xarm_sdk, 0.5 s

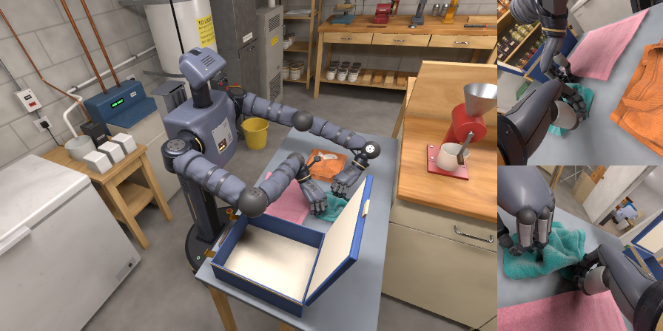R 551 -34 16, 12 -7 -99, 85 -51 14, 3, tips 16 39 122, 21 56 124, 4 58 124, -13 54 122, -28 56 110. L 606 90 17, -8 -12 -99, 56 82 -14, 2, tips 16 -40 122, 21 -56 124, 4 -58 124, -13 -56 122, -28 -57 109. Base. Camera 659 -750 854, -38 66 -64, 90 43 -9
right.set_servo_cartesian([551.4, -34.0, 16.2, 172.0, -0.3, 58.8])
right.set_gripper_position(23)
right.move_thumb(15.7, 39.4, 122.3)
right.move_index(21.2, 56.3, 124.3)
right.move_middle(4.3, 57.8, 124.2)
right.move_ring(-12.5, 53.7, 121.6)
right.move_little(-28.0, 56.1, 109.5)
left.set_servo_cartesian([606.2, 90.1, 16.9, -172.0, 0.2, 145.6])
left.set_gripper_position(19)
left.move_thumb(16.0, -39.8, 121.9)
left.move_index(21.2, -55.9, 123.5)
left.move_middle(4.2, -58.0, 124.1)
left.move_ring(-13.0, -55.7, 122.0)
left.move_little(-27.5, -56.8, 109.4)
base.move(0.0, 0.0, 0.0)

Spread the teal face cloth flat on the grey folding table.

right.set_servo_cartesian([557.1, -37.2, 16.6, 172.0, -0.2, 58.8])
right.set_gripper_position(151)
right.move_thumb(14.6, 30.1, 124.8)
right.move_index(21.4, 63.8, 125.8)
right.move_middle(4.3, 62.6, 125.4)
right.move_ring(-12.5, 62.8, 121.6)
right.move_little(-28.0, 63.6, 109.5)
left.set_servo_cartesian([602.6, 85.5, 16.0, -172.1, 0.0, 145.7])
left.set_gripper_position(68)
left.move_thumb(15.1, -33.8, 123.5)
left.move_index(21.2, -60.7, 124.6)
left.move_middle(4.3, -61.8, 124.9)
left.move_ring(-12.8, -61.1, 121.5)
left.move_little(-27.6, -62.7, 109.4)
